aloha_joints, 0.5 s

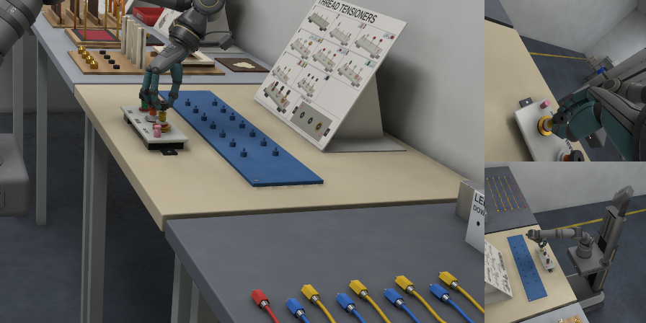R joints 144 -41 120 78 10 107 136, 427 -67 83, 0 0 -100, -94 -34 0, 18, tips 13 23 104, 20 54 105, 5 53 105. Torso joints 439. Base. Camera 35 -1536 470, 34 89 -31, 94 -33 8
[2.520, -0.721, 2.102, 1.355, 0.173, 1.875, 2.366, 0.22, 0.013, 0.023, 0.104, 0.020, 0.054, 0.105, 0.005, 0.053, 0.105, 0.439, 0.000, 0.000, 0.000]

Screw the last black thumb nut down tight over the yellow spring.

[2.161, -0.465, 2.021, 1.701, -0.200, 1.420, 1.897, 0.31, 0.013, 0.020, 0.105, 0.021, 0.057, 0.106, 0.005, 0.056, 0.106, 0.439, 0.000, 0.000, 0.000]
